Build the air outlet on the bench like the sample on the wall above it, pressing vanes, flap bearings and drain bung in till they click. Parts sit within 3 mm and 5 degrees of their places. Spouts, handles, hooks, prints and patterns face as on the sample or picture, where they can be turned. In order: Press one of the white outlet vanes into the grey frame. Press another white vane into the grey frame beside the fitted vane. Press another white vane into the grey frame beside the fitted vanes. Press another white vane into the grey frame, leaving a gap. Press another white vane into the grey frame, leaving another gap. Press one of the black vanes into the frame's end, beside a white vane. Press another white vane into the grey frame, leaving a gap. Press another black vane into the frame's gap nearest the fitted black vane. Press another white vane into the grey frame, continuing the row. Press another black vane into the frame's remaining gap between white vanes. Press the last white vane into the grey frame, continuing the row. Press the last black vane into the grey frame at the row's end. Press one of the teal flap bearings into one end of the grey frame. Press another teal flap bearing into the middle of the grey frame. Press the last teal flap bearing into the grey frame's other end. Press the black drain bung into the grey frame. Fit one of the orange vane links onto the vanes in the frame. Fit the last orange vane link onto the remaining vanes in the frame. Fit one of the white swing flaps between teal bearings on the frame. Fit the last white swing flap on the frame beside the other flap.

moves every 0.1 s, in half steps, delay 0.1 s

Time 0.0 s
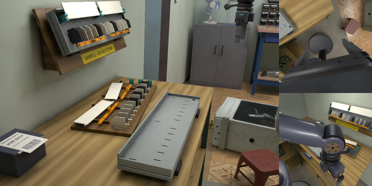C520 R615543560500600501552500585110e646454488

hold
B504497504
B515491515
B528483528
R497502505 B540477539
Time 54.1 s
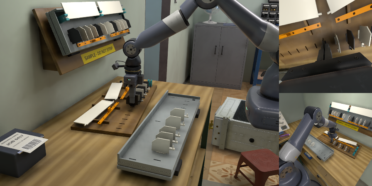C520 R491601516500600500523500597001e560493505

R508418468
R511414442
R516430415500502500500
R521456395
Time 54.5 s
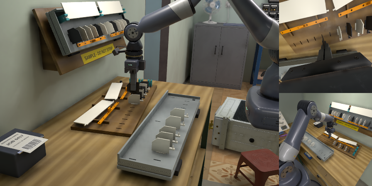C520 R493584504499600500524500597001e567483498

R524480385500504498500
R524492379500506498500
R524498381500504500500
R522498383500504500500
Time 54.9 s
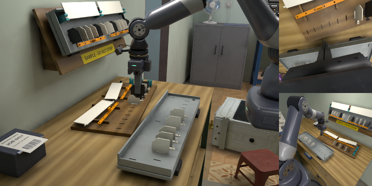C520 R498581478500600501527499596001e570479485

R524498379498504500500
R522498383498504500500
R522498383500506500500
R524500381
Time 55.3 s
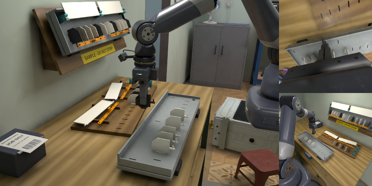C520 R502581452500600501530499595001e572480473

R524500379498504502500
R522500383498504502500
R522504383498504500500
R522516387
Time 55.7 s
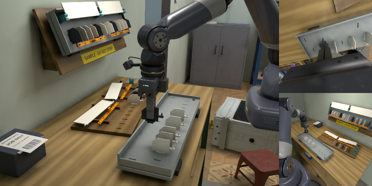C520 R507582425500600500533500594001e574484460

R519536403500502500500
R516554425
R508558458
R505548486
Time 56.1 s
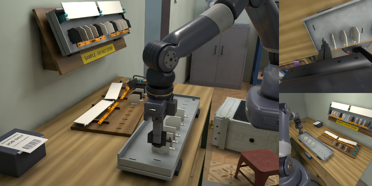C520 R510593408500600501534499594001e572494449

R502526500
R502508502
hold
hold
hold
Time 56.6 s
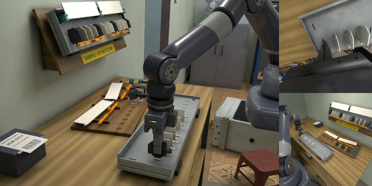C520 R510596408500600500534500594001e571495449

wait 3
R502500502
R502504502
R500506502498500502500
R502508502
R502510502
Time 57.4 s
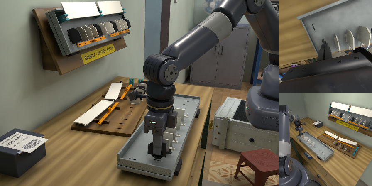C520 R510597408499600500534501594001e571495449

R502510502
R502510502
R502510502
R502510502
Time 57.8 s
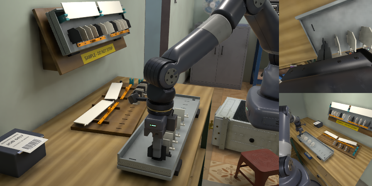C520 R510600408499600499534501594001e570496448

R502512502
R502518502
R502522502
R502528502
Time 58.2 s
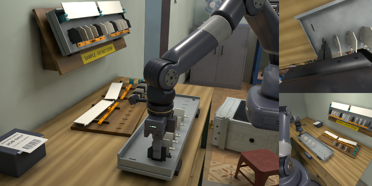C520 R510600408499600499534501594001e570497448

R502532502
R500500502
hold
hold
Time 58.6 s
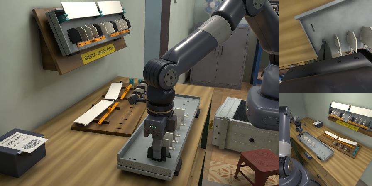C520 R510600408500600500534500594001e570497448

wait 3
R502498502
R502496502
R502494502
hold
hold
R502496502500500500522
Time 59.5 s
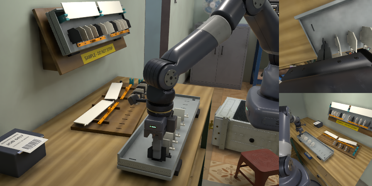C520 R510600408500600500534501594001e570497448

hold
hold
R502492500
R502470500
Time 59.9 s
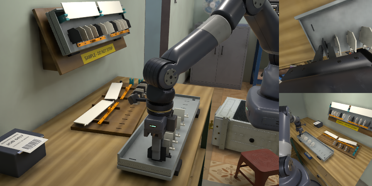C520 R510600408500600500534500594023e570496449

R502446504
R497426526
R493422552
R490444590
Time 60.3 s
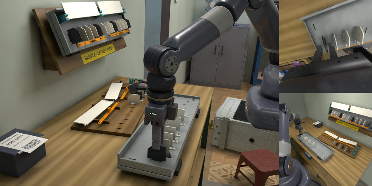C520 R510590410500600500534500594023e573491451

R486474615500498500500
R483490631500496500500
R483496631
R483498631502496500500
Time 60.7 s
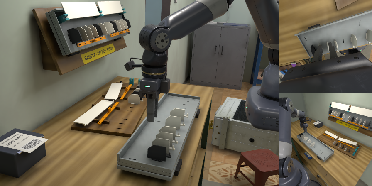C520 R506582437500600499532501595023e574480468

R483498633502494500500
R484500629500494500500
R484498629500496500500
R484498629502496500500
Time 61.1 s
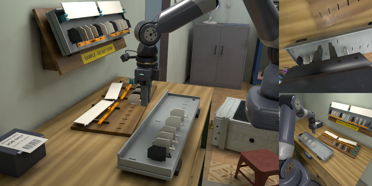C520 R502582466500600499529501596023e572478482

R484500629502496500500
R483500631500496500500
R483498633500496500500
R483502631502496500500
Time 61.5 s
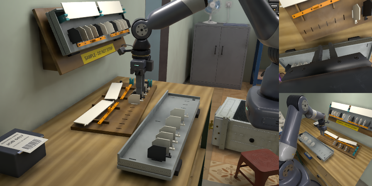C520 R498582494500600499526501597023e570479495

R484510627502496500500
R486528617
R489544594
R493554558
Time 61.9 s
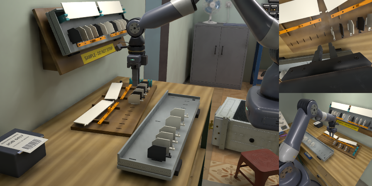C520 R494586521500600500523500597023e565486507

R499552526
R500530506
R502510502
hold
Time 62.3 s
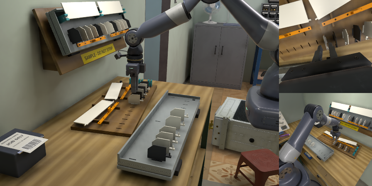C520 R493595527500600500523500597023e563491510

hold
R502498500500498500500
hold
R502512500
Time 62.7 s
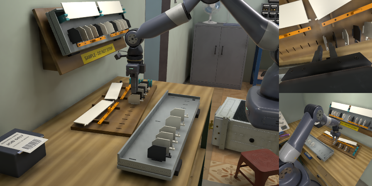C520 R494595527500600500523500597023e563491510

R502536500
R504550500
R504550500
R504536500
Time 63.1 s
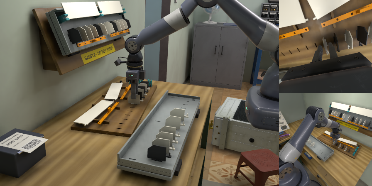C520 R494605527501600500523500597023e559496510

R502514500
hold
hold
R502498500500500502477
hold
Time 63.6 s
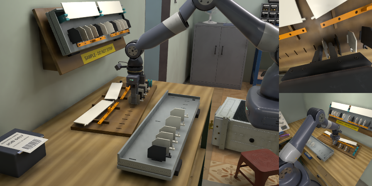C520 R494607527500600500523500597023e559497511

hold
R500498500
hold
hold
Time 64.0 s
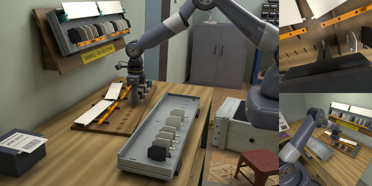C520 R494607526500600500523500597001e559497511

R502498500
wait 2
R502484500
R502466500
R504444498
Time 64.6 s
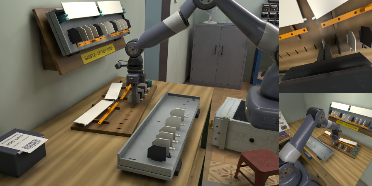C520 R494604526500600500523500597001e560495510

R510428493
R531414478500502500500
R554412461
R577430444500504498500
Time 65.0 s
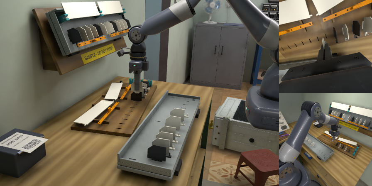C520 R500587522499600500524500597001e569481506

R594458431500508498500
R600482427500510500500
R602494425500510500500
R602504425498510500500
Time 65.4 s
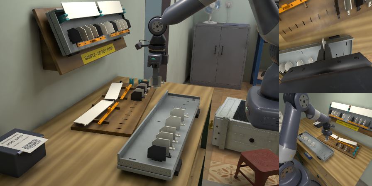C520 R520581506499600501530499595001e584467498

R600514427498508500500
R587536436
R567554451500502498500
R537558474
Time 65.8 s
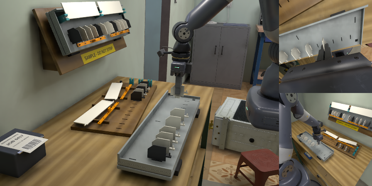C520 R539589492499600501534500594001e591463492

R516550491
R506530498
R502510500
hold
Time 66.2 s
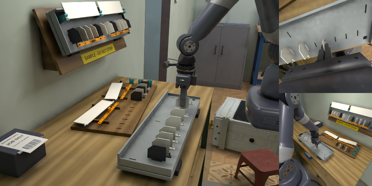C520 R541596490500600500534500594001e586466491

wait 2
R498502502
R496506502
R498510502
R500510502
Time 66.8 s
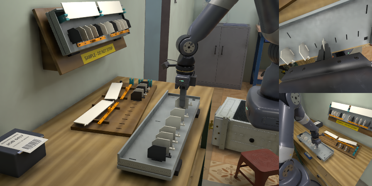C520 R540597490500600500534500594001e585467491

R502510502
R502510502498500502500
R502510500
R500512502
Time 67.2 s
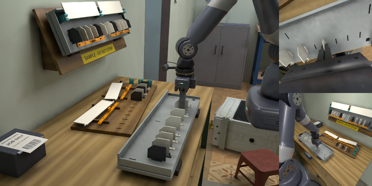C520 R540599490500600499534501594001e583468491

R500512502
R500512502
R500518502
R500522502
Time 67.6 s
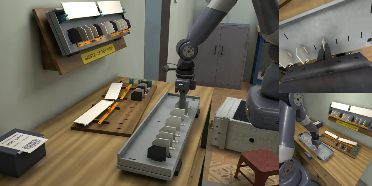C520 R540600490499600500534501594001e582469491

R500528502
R500500502
hold
hold
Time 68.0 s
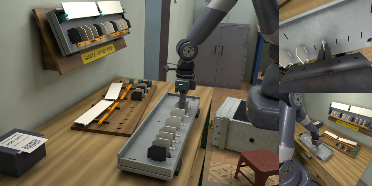C520 R540600490500600500534500594001e583469491

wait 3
R500498502
R500496502
hold
hold
R500496502500500500522
R500498502
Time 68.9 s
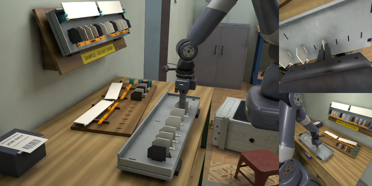C520 R540600490500600500534500594001e583468491

hold
R502494500
R502472500
R498448504
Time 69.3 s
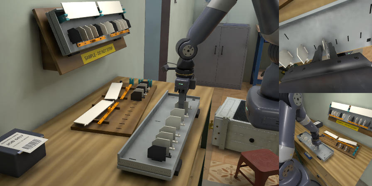C520 R540598490500600500534500594023e585467491

R479436523
R458438546
R434456571500498500500
R420480584500494500500
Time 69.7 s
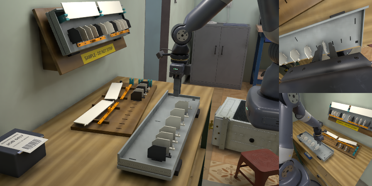C520 R531585499499600500533500594023e589465496

R411494594500492500500
R413500594500490500500
R413504594502490500500
R413508590502492500500
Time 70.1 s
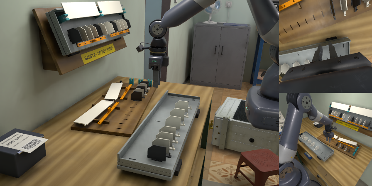C520 R512585520500600500527500596023e577474505

R420520584500494500500
R434532571500496502500
R456544548502496502500
R479546523
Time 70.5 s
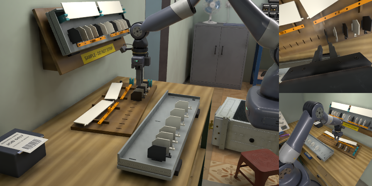C520 R497592535501600500523500597023e566488514

R494528508
hold
hold
hold
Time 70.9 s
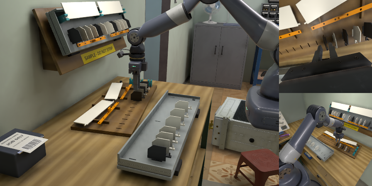C520 R496595537500600500523500597023e564491515

hold
hold
R502500498
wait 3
R504524500
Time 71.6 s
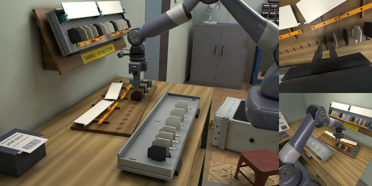C520 R496596536500600500523500597023e564491515

R504548500
R502554500
R502542500
R502524500
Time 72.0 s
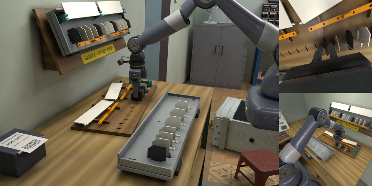C520 R496606536500600500523500597023e561496516

R502508500
R502498500
hold
hold
hold
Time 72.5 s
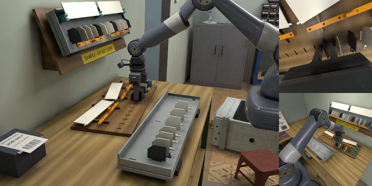C520 R496607536500600500523500597023e560497516

R502498500500500500477
hold
hold
hold
hold
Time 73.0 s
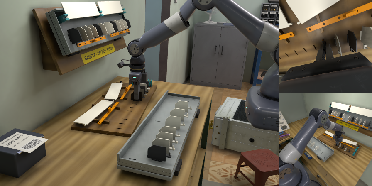C520 R496607536500600500523500597002e560497516

hold
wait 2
R502484500
R502464500
R502438494
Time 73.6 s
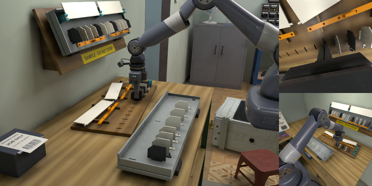C520 R496604536500600500523500597001e561495515

R505420484
R514410457500502500500
R526414425
R533438398500504500500
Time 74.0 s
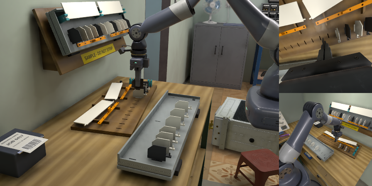C520 R498588529500600500524500597001e567486512

R540466382
R540488378498504500500
R542496374498506500500
R542498374500508498500
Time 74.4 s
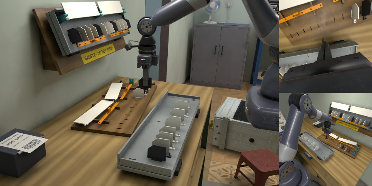C520 R507582500500600500527500596001e576474496

R540498376500506500500
R540498376498506500500
R542500374498506500500
R540504374500506500500
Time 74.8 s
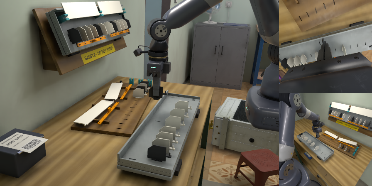C520 R516582472500600500532500595001e581470483

R540512376
R535532394498502500500
R528554415
R518562451
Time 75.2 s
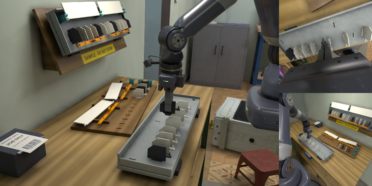C520 R523589448500600501534500594001e581473471

R509554482
R502530498
R500510500
hold
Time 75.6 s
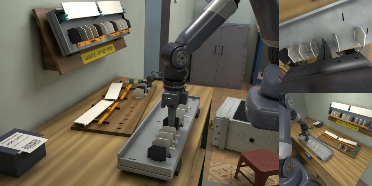C520 R524596446500600500534500594001e578476468

hold
hold
hold
R502498504
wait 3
R500500500
R500506498
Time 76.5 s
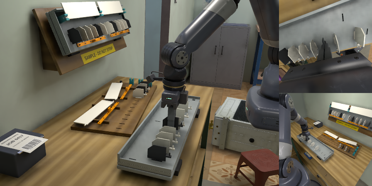C520 R524596446500600500534500594001e578476468

R502510498
R502510500
R502508502
R502510502
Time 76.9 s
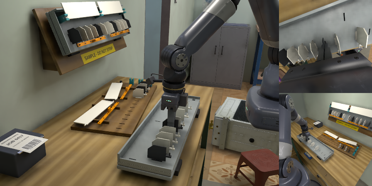C520 R524599445500600500534500594001e577478468

R502510502
R502510502
R502510502
R502516502
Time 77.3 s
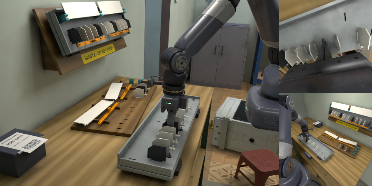C520 R524600446500600500534500594001e576479467

R502518502
R502524502
R502528502
R500500500
